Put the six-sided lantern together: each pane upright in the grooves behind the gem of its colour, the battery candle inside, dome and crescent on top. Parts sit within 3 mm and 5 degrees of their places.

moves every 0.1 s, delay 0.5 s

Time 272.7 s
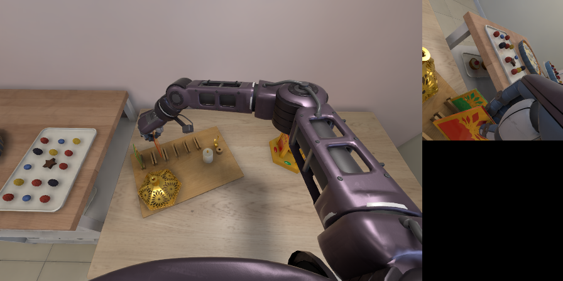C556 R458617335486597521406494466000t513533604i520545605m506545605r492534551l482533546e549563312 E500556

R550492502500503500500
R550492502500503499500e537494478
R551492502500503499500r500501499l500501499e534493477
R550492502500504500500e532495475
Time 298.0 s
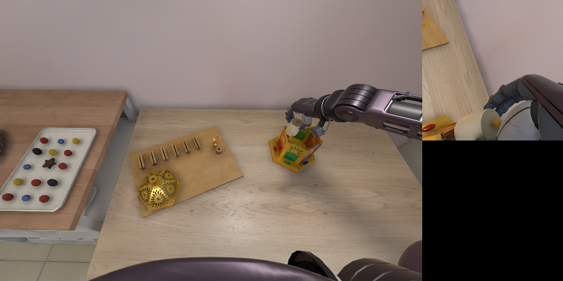C556 R568612341516598509451500587030t512517605i520560605m505560606r491536547l482535542e609547265 E500556

hold
R499500499501500500500
R499505498501501500500t503518496m500491497
R498511498501501501500
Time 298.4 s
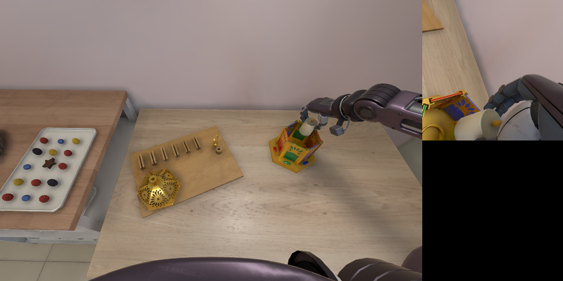C556 R578613342516598509451500587030t512517605i520560605m505560606r491536547l482535542e611548262 E500556

R498518498
R499524499501500500500
R499530500
R499534500
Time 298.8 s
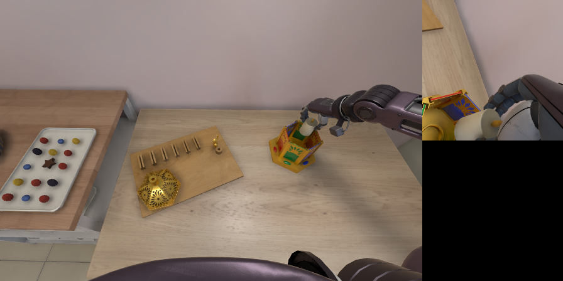C556 R579613342516598509451500587030t512517605i520560605m505560606r491536547l482535542e611548262 E500556

R499532500
R499528499
R499520499
R498513499
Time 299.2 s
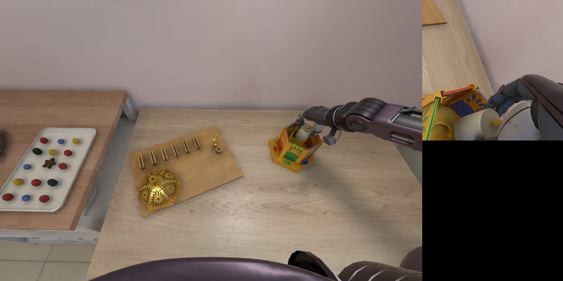C556 R578623342515598510452498588030t513517605i520560605m505560605r491536547l482535542e610550263 E500556

R499510499
R499508499
R499505500t501519495
hold
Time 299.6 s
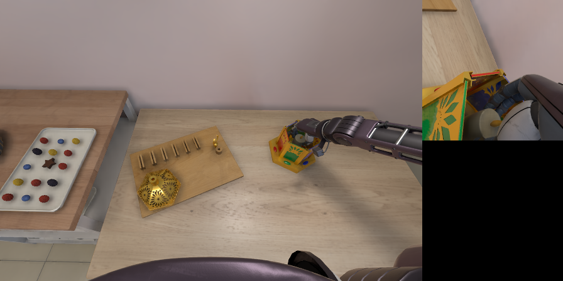C556 R578637342515598510452498588030t513517605i520560605m505560605r491536547l482535542e608556268 E500556

hold
Rt500514497i498492498m500493498
R499500500t500505499i499497499m500498499
Rt500499500i500501500m500501500
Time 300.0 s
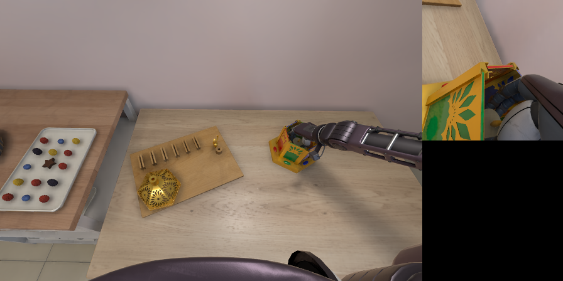C556 R578641342515598510452498588030t513517605i520560605m505560605r491536547l482535542e608558269 E500556

Rt500497500i501503500m500503500
Rt500495500i501505500m500505500
Rt500495500i500507500m500507500r500500503l500499503
Rt500498500i500504500m500504500r500499503
